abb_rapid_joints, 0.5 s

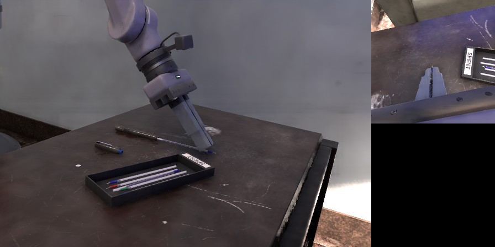R joints -8 100 53 19 -16 -6, 703 82 21, 65 3 -76, 5 -100 0, 3. Torso joints 6. Camera 932 -522 259, -39 87 -30, 89 44 11
MoveAbsJ [-8.4,99.8,53.2,19.1,-16.1,-6.4], vmax, fine, tool0;
g_MoveTo 2.5;
Set_torso [6.5];

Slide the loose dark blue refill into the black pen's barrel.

MoveAbsJ [-8.5,97.1,61.3,16.9,-22.2,-0.8], vmax, fine, tool0;
g_MoveTo 4.3;
